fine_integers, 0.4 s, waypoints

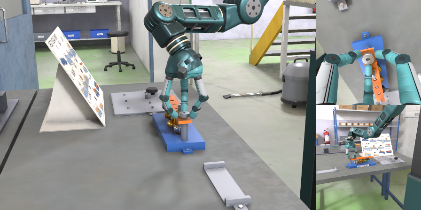R 545 98 99, 1 0 -100, 50 -86 0, 34, tips 0 -26 152, 22 12 152, -22 13 152. Camera 1050 1047 429, -40 -87 -28, -91 42 -2
54547,9849,9936,30311,8163,120,3381,0,-2559,15213,2163,1249,15185,-2170,1253,15230

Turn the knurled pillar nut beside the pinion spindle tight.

54629,9884,9837,30369,7940,117,2640,0,-2160,15213,1863,1049,15185,-1767,1051,15228
